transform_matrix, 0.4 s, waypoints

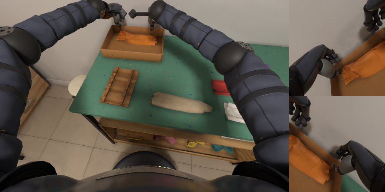R 805 -38 886, 38 -1 -93, 93 2 37, 22, tips 15 28 124, 21 65 126, 4 66 126, -12 66 122, -28 68 110. L 827 130 887, 36 -10 -93, -89 25 -38, 22, tips 15 -28 124, 21 -65 125, 4 -66 126, -12 -66 122, -28 -68 109. Base. Head 0 58. Camera 119 0 1260, 53 0 -85, 0 -100 0
right matrix: -0.013 0.927 0.375 0.805 1.000 0.017 -0.006 -0.038 -0.012 0.375 -0.927 0.886; gripper: 0.022; thumb: 0.015 0.028 0.124; index: 0.021 0.065 0.126; middle: 0.004 0.066 0.126; ring: -0.012 0.066 0.122; little: -0.028 0.068 0.110
left matrix: -0.272 -0.890 0.365 0.827 -0.962 0.255 -0.096 0.130 -0.007 -0.377 -0.926 0.887; gripper: 0.022; thumb: 0.015 -0.028 0.124; index: 0.021 -0.065 0.125; middle: 0.004 -0.066 0.126; ring: -0.012 -0.066 0.122; little: -0.028 -0.068 0.109
base: 0.000 0.000 0.000
head: 0.002 1.014

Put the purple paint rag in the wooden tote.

right matrix: -0.013 0.960 0.281 0.777 1.000 0.012 0.007 -0.035 0.003 0.281 -0.960 0.916; thumb: 0.016 0.028 0.124; index: 0.020 0.065 0.126; ring: -0.012 0.065 0.122
left matrix: -0.272 -0.923 0.272 0.799 -0.962 0.260 -0.080 0.135 0.003 -0.284 -0.959 0.916; gripper: 0.023; thumb: 0.015 -0.028 0.125; index: 0.021 -0.065 0.126; middle: 0.004 -0.066 0.125; ring: -0.013 -0.065 0.122
head: 0.003 1.013
